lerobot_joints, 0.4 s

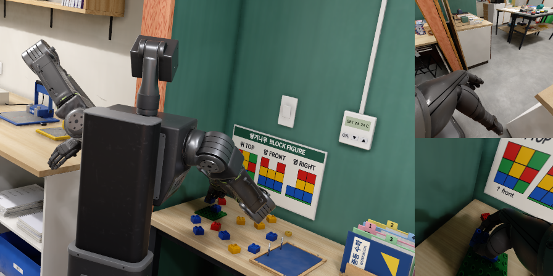R joints 40 26 -54 91 17 -64 80, 602 -84 52, 14 36 -92, 94 -35 0, 26, tips 13 19 104, 20 57 105, 5 57 105, -8 34 48, -18 34 43. L joints -24 130 -4 144 -99 81 51, 289 415 196, 42 40 -82, 85 -48 21, 81, tips 13 10 103, 18 -89 104, 3 -89 105, -11 -90 102, -24 -88 86. Torso joints 704. Base. Camera -1241 -542 790, 93 26 -25, 29 -95 12
{"right_j1.pos": 40.4, "right_j2.pos": 26.4, "right_j3.pos": -54.1, "right_j4.pos": 90.6, "right_j5.pos": 17.5, "right_j6.pos": -64.4, "right_j7.pos": 80.4, "right_grip.pos": 32, "right_thumb_x.pos": 12.6, "right_thumb_y.pos": 18.9, "right_thumb_z.pos": 104.3, "right_index_x.pos": 20.3, "right_index_y.pos": 57.0, "right_index_z.pos": 105.5, "right_middle_x.pos": 5.4, "right_middle_y.pos": 57.4, "right_middle_z.pos": 104.8, "right_ring_x.pos": -8.2, "right_ring_y.pos": 34.2, "right_ring_z.pos": 47.7, "right_little_x.pos": -18.1, "right_little_y.pos": 34.4, "right_little_z.pos": 43.1, "left_j1.pos": -23.7, "left_j2.pos": 129.9, "left_j3.pos": -4.3, "left_j4.pos": 144.1, "left_j5.pos": -99.4, "left_j6.pos": 80.7, "left_j7.pos": 51.2, "left_grip.pos": 100, "left_thumb_x.pos": 12.6, "left_thumb_y.pos": 10.3, "left_thumb_z.pos": 103.3, "left_index_x.pos": 17.8, "left_index_y.pos": -89.0, "left_index_z.pos": 104.3, "left_middle_x.pos": 3.3, "left_middle_y.pos": -89.5, "left_middle_z.pos": 105.3, "left_ring_x.pos": -10.6, "left_ring_y.pos": -90.1, "left_ring_z.pos": 102.1, "left_little_x.pos": -23.6, "left_little_y.pos": -87.9, "left_little_z.pos": 85.7, "t1.pos": 704.2, "forward.pos": 0.0, "left.pos": 0.0, "turn_left.pos": 0.0}

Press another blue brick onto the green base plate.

{"right_j1.pos": 39.5, "right_j2.pos": 26.2, "right_j3.pos": -54.9, "right_j4.pos": 88.4, "right_j5.pos": 16.6, "right_j6.pos": -61.8, "right_j7.pos": 81.3, "right_grip.pos": 13, "right_thumb_x.pos": 15.6, "right_thumb_y.pos": 48.3, "right_thumb_z.pos": 93.6, "right_index_x.pos": 18.1, "right_index_y.pos": 41.4, "right_index_z.pos": 100.5, "right_middle_x.pos": 4.7, "right_middle_y.pos": 44.4, "right_middle_z.pos": 99.1, "right_ring_x.pos": -8.3, "right_ring_y.pos": 33.8, "right_ring_z.pos": 48.3, "right_little_x.pos": -17.8, "right_little_y.pos": 34.4, "right_little_z.pos": 43.1, "left_j1.pos": -23.7, "left_j2.pos": 130.0, "left_j3.pos": -4.3, "left_j4.pos": 144.1, "left_j5.pos": -99.3, "left_j6.pos": 80.7, "left_j7.pos": 51.2, "left_grip.pos": 100, "left_thumb_x.pos": 12.6, "left_thumb_y.pos": 10.3, "left_thumb_z.pos": 103.3, "left_index_x.pos": 17.8, "left_index_y.pos": -89.0, "left_index_z.pos": 104.3, "left_middle_x.pos": 3.3, "left_middle_y.pos": -89.5, "left_middle_z.pos": 105.3, "left_ring_x.pos": -10.6, "left_ring_y.pos": -90.1, "left_ring_z.pos": 102.1, "left_little_x.pos": -23.6, "left_little_y.pos": -87.9, "left_little_z.pos": 85.7, "t1.pos": 704.1, "forward.pos": -0.1, "left.pos": -0.1, "turn_left.pos": 0.0}
